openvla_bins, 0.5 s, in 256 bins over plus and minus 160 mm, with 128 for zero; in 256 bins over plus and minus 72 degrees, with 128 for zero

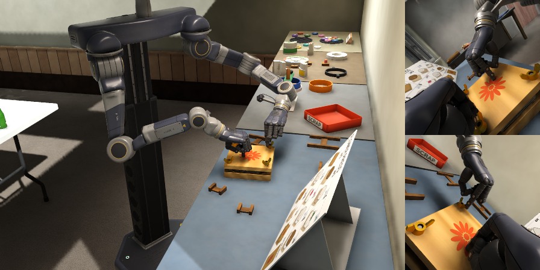R 154 75 1526, 31 85 43, 95 -30 -9, 0, tips 21 44 80, 17 48 125, 6 44 75, -10 40 66, -22 38 60. L 258 33 1564, -11 98 14, 45 -7 89, 0, tips 21 -44 80, 17 -50 125, 6 -44 74, -10 -40 67, -22 -39 60. Base. Camera 1658, -5 -90 -44

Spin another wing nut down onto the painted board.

128 128 128 128 128 128 0 128 128 128 128 128 128 128 128 128 128 128 128 128 128 128 141 116 151 128 128 128 0 128 128 128 128 130 127 128 128 128 128 128 128 128 128 128 128 128 128
